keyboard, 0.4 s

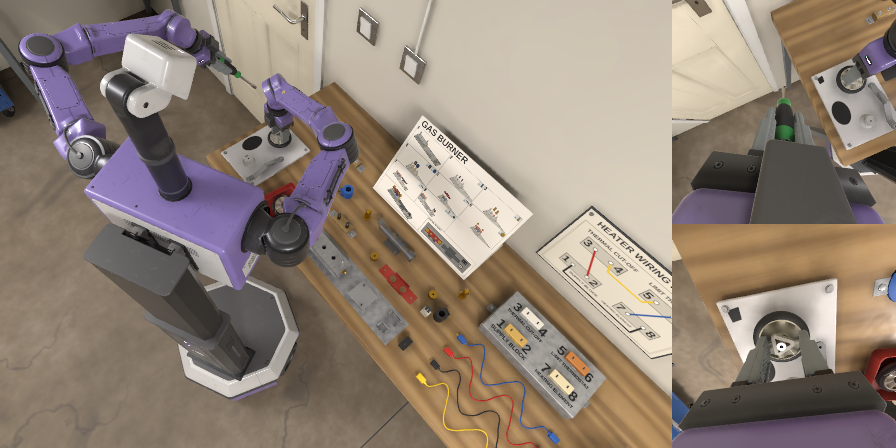R -112 1189 934, 0 100 0, 64 0 -77, 42. L -285 1038 1078, 54 82 20, 12 16 -98, 25. Base. Camera 1250, 6 89 45, 100 -7 0

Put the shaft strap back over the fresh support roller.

R> r5 s1 L> x16
